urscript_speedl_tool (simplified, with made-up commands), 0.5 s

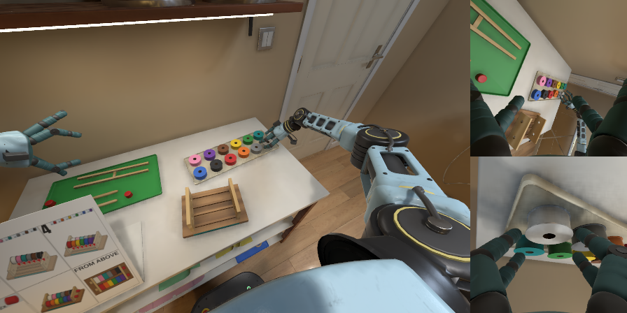R 165 541 617, -54 79 30, -49 0 -87, 66, tips 18 -41 131, 19 41 131, -19 41 131, -19 -41 131. L -481 321 333, 40 58 71, 28 -82 50, 112, tips 19 92 116, 19 -92 115, -19 -42 131, -19 41 132. Base. Camera 1362, 0 74 68, 100 0 0

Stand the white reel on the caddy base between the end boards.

right: speedl(in_tool([0.000, 0.000, 0.000, 0.00, 0.00, 0.00]), a=5)
right: rq_move(127)
right: set_thumb([0.000, 0.011, 0.001])
right: set_index([0.000, -0.011, 0.000])
right: set_middle([0.000, -0.012, 0.000])
right: set_ring([0.000, 0.011, 0.001])
left: speedl(in_tool([-0.047, 0.016, 0.032, 0.04, -0.01, -0.22]), a=5)
left: rq_move(0)
left: set_thumb([0.000, 0.000, 0.000])
left: set_index([0.000, -0.005, -0.006])
left: set_middle([0.000, 0.000, 0.000])
left: set_ring([0.000, 0.000, 0.000])
set_base([0.000, 0.000, 0.000])
